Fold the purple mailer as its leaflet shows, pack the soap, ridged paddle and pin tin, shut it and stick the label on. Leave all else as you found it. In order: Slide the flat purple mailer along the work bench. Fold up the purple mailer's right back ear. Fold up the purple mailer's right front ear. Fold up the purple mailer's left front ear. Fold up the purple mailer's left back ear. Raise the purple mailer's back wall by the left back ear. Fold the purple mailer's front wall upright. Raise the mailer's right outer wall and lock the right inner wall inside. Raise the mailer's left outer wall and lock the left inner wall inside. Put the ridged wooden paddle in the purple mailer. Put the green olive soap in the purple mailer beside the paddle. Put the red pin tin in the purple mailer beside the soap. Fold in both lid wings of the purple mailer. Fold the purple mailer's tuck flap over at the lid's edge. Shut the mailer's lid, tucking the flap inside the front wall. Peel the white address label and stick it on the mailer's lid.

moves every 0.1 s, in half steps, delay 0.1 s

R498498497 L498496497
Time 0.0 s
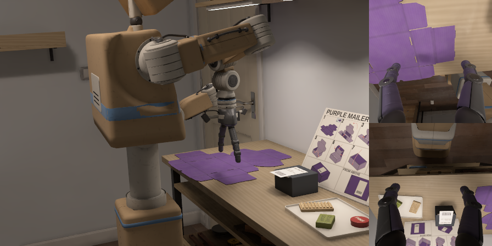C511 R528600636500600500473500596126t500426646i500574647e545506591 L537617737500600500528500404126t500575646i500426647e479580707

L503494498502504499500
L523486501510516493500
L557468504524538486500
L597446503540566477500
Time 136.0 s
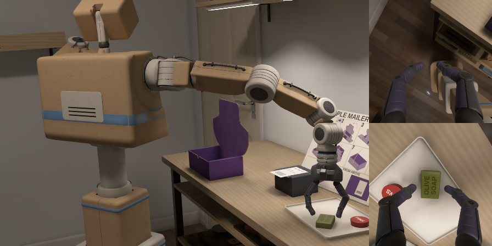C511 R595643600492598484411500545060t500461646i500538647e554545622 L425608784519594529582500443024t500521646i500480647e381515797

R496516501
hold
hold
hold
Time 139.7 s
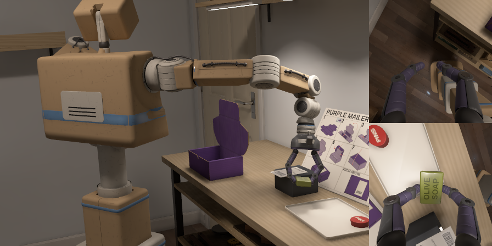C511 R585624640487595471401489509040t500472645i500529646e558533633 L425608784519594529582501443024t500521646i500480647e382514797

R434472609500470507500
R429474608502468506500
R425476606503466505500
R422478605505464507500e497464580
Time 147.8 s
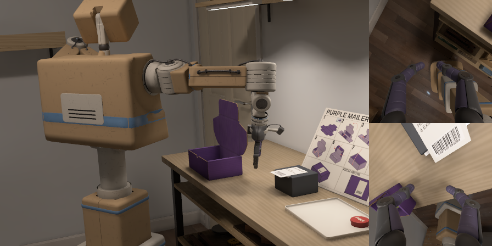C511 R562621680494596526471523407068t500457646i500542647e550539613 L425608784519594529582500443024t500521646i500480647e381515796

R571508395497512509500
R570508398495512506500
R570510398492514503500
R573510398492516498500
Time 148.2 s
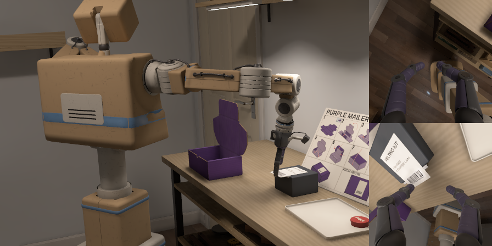C511 R577623658490596525461519410068t500457646i500542647e546540607 L425608784519594529582500443024t500521646i500480647e381515796

R571512399489516495500
R573512401485516489500
R574514403481518484500
R574516403480516478500
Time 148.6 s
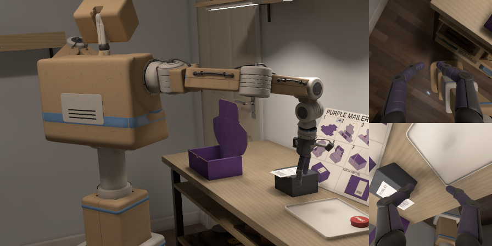C511 R593627637498598518451514414068t500457646i500542647e547540607 L425608784519594529582500443024t500521646i500480647e381515796

R572516404476514475500
R569516403469512470500
R566518403466508465500
R563516401464502462500
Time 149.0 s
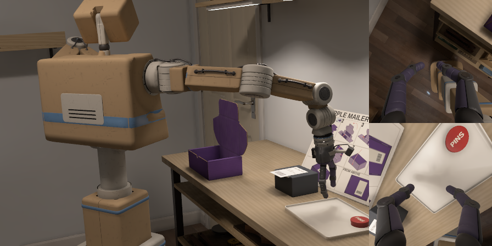C511 R608631616518598498446508416068t500457646i500542647e547540608 L425608784519594529582500443024t500521646i500480647e381515796

R558514401463498460500e491510487 Le504500502
R545510418465496463500e491508487
R530508438472494471500e494502492
R513502466483496483500
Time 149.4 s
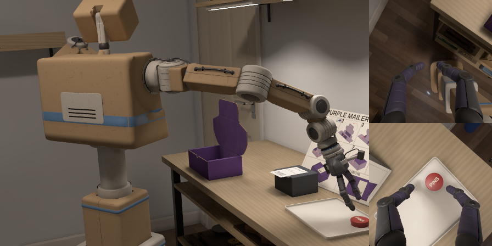C511 R619634596540589477449500414068t500457646i500542647e545541605 L425608784519594529582501443024t500521646i500480647e381515797

R504496492
hold
hold
hold
hold
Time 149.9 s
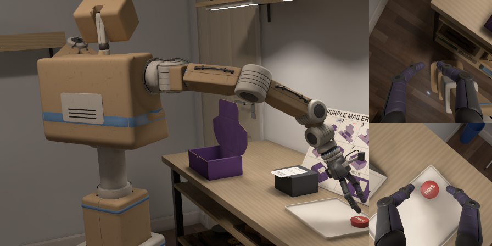C511 R620634595543587475450500414068t500457646i500542647e544541605 L425608784519594529582500443024t500521646i500480647e381515797

hold
R495496503
R493496505
hold
hold
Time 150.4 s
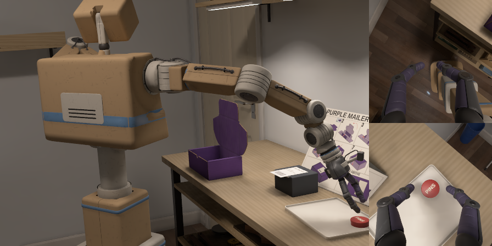C511 R619634596543587475450500414068t500457646i500542647e544541604 L425608784519594529582500443024t500521646i500480647e381515797

hold
R497514499
R498530501
R498538504
R497538502
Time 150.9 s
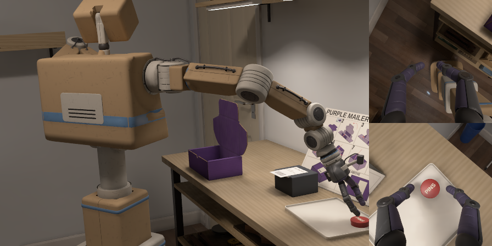C511 R619639596543587475450500414068t500457646i500542647e547542609 L425608784519594529582500443024t500521646i500480647e381515797

R496534501
R496528501
R496516501
hold
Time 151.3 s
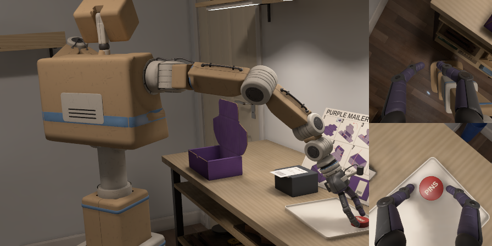C511 R619646596543587475450500414068t500457646i500542647e551544615 L425608784519594529582500443024t500521646i500480647e381515797

hold
hold
Rt500506500i500494500
Rt500512500i500488500
Rt500512500i500488500
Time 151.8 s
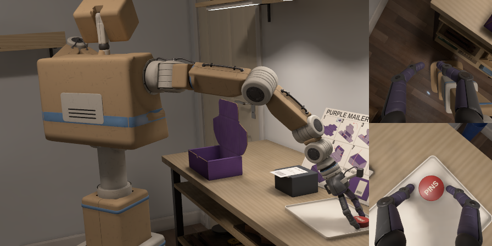C511 R619647596543587475450500414064t500460646i500540647e551544615 L425608784519594529582500443024t500521646i500480647e381515797

Rt500501500i500498500
Rt500505499i500490498
Rt500511497i500481495
Rt500516496i500476494
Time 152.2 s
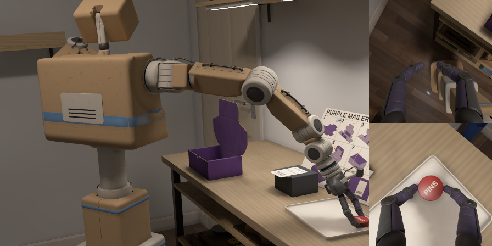C511 R619647596543587475450500414050t500467646i500533646e551544615 L425608784519594529582500443024t500521646i500480647e381515797

Rt500516496
Rt500517496i500477494
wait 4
R496494498
hold
hold
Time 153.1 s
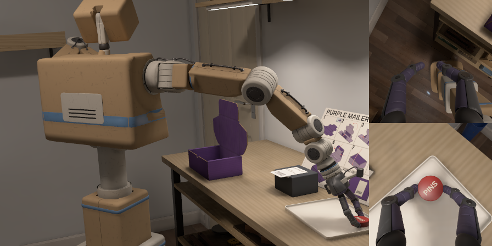C511 R619647596543587475450500414048t500468645i500532646e551544615 L425608784519594529582500443024t500521646i500480647e381515797

hold
R497468499
R495442503500498500500
R487428524502496506500
R479428554499494513500e486484476
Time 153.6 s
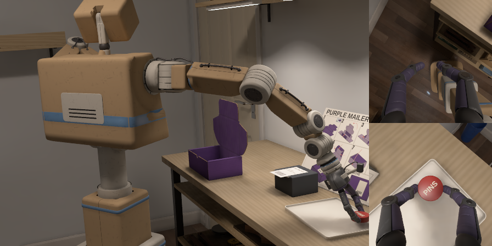C511 R619640597543587475450500413048t500468645i500532646e546541606 L425608784519594529582500443024t500521646i500480647e381515797

R474442586499488520500
R473460609500480524500
R472472617500472524500
R471474620502464520500
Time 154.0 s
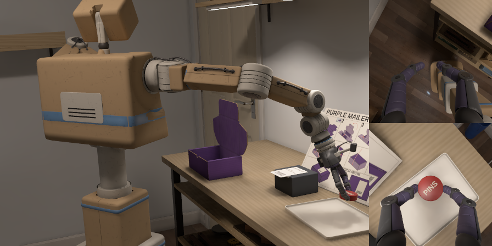C511 R614629616533592480461494408048t500468645i500532646e548539610 L425608784519594529582500443024t500521646i500480647e381515797

R466476616506458515500
R461476615508452512500
R454478610510450508500
R443478608512448506500
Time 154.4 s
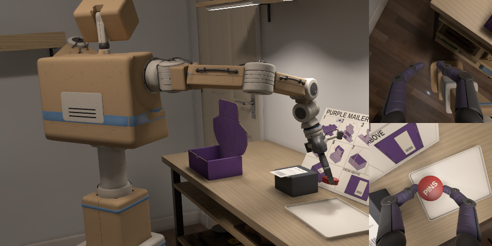C511 R607625640528596493492495400048t500468645i500532646e549538612 L425608784519594529582500443024t500521646i500480647e381515797

R433478603516448506500
R426480597518448505500
R420482592518450505500
R416482590517454503500
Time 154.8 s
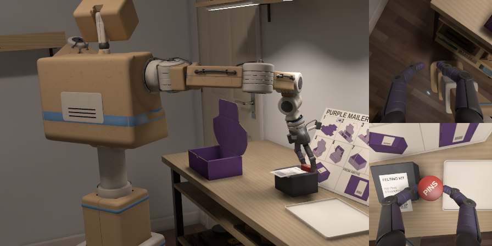C511 R593621662525596513530505405048t500468645i500532646e548538610 L425608784519594529582501443024t500521646i500480647e381515797

R412484588517456503500
R408484588518458505500
R407486584518460505500
R408486581517464503500
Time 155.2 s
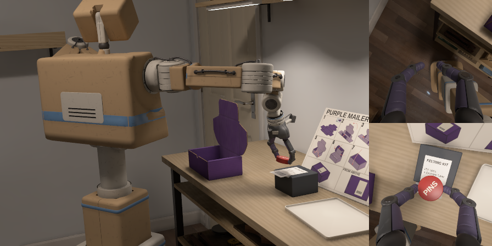C511 R576618681517594530558516420048t500468645i500532646e548538610 L425608784519594529582500443024t500521646i500480647e381515797

R406488582515466504500
R409490583512468504500
R407492587513470501500
R410492587513474501500
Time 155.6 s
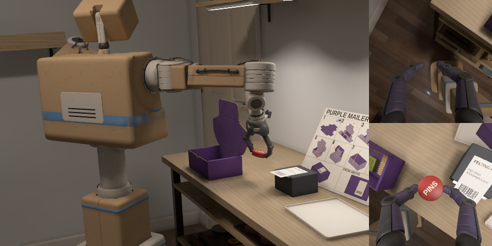C511 R557616699507591542575523438048t500468645i500532646e553538619 L425608784519594529582501443024t500521646i500480647e382515797

R414494586510478500500
R416496590508480497500e532498602
R421498594508486494500
R427500599507490493500
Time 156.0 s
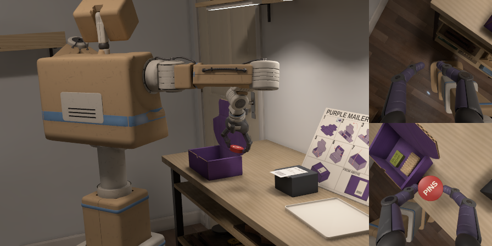C511 R539615718501588548584525452048t500468645i500532646e559538639 L425608784519594529582501443024t500521646i500480647e381515796

R435506603503496491500
R444510609501502487500
R455512614499508484500
R466516616497514482500
